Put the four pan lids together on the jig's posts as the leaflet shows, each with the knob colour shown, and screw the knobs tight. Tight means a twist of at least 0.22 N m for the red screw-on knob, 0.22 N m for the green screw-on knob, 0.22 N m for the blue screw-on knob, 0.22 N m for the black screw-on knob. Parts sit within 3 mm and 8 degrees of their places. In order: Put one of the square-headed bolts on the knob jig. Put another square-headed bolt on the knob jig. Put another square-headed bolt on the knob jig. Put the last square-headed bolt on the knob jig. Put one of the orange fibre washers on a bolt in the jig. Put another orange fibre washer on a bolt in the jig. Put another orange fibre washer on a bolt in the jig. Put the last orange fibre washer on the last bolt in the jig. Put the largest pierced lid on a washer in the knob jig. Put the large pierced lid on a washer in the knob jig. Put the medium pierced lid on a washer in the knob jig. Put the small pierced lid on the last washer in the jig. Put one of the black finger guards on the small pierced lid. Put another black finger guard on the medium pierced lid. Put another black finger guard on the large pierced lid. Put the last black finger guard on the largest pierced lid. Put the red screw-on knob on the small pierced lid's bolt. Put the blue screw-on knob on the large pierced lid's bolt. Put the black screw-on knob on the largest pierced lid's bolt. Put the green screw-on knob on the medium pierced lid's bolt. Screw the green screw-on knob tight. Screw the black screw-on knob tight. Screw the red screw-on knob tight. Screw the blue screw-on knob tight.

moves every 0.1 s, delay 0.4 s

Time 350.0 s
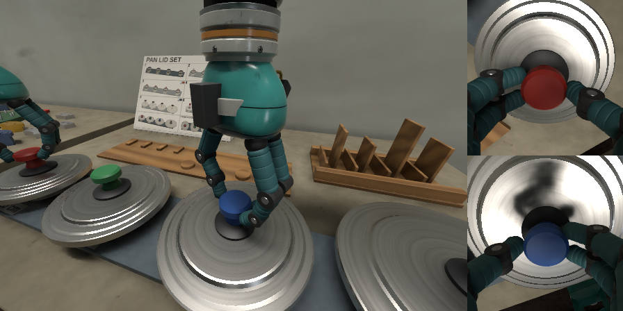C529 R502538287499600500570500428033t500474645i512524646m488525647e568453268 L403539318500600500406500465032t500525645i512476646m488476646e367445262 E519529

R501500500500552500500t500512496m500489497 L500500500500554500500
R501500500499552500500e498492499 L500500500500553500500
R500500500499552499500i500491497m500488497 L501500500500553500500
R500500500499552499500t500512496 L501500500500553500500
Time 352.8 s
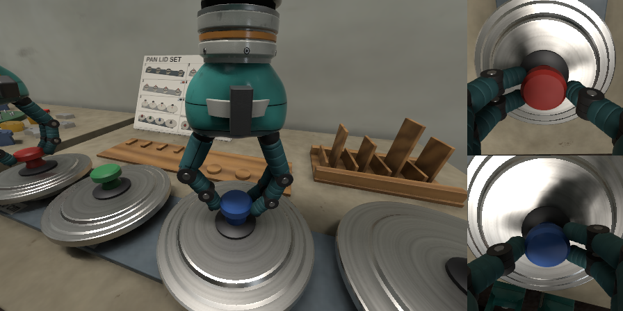C529 R502538287499600500600501496031t500476645i512523646m488525646e542423259 L404539318501600500459500409032t500525645i512476646m488476647e368444262 E519529

R500500500500500500500
hold
hold
hold
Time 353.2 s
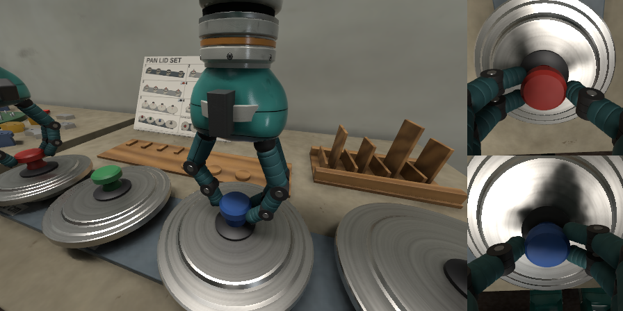C529 R502539287499600500595501469031t500476645i512523646m488525646e538422258 L404539318500600500457500410032t500525645i512476646m488476647e367446262 E519529

R500500500500500500500
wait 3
R500501499500498500500t500510497i500493498m500491498 L500500500500498500500t500490497i500508498m500508498
R499502499500493500500t500503500i500498500m500497500 L500500500500493499500t500497499i500502499m500503499
R499501499500475500500t500499500i500501500m500501500 L500500500500476499500t500501500i500499500m500499500
R500501499501456501500t500498500i500502500m500502500 L500500500500457500500t500502500i500498500m500498500
R500501499501448501500t500497500i500503500m500504500e519511508 L501500500500448500500t500503500i500497500m500497500
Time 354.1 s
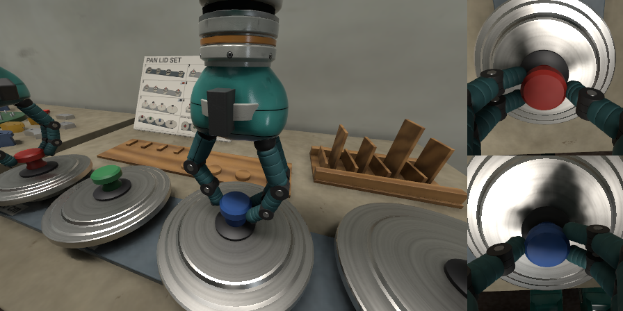C529 R502539287499600500595501469031t500476645i512523646m488525646e538422258 L404539318500600500458500409032t500525645i512476646m488476647e367446262 E519529

R500500499501446501500i500502500m500503500 L501500500500446499500t500503500i500497500m500497500
R500500500500447501500e519513507 L500500500500446499500
R501500500500446500500t500499500i500501500 L500500501500445500500i500498500m500498500
R501500501501446501500t500499500i500501500 L501500501500445500500
